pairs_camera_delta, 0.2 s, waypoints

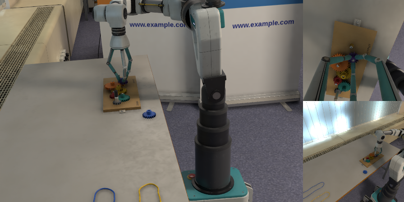R -127 -98 1824, 5 91 42, 98 3 -20, 12, tips 0 -13 199, 11 6 198, -11 5 199. Base. Camera 720, -5 -90 -42

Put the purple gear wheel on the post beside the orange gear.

position x=+1 y=+3 z=+1 grip=-12 thumb thumb_x=+0 thumb_y=+7 thumb_z=-3 index index_x=-7 index_y=-6 index_z=-3 middle middle_x=+7 middle_y=-6 middle_z=-3 | base forward=+0 left=+0 turn_left=+0.0
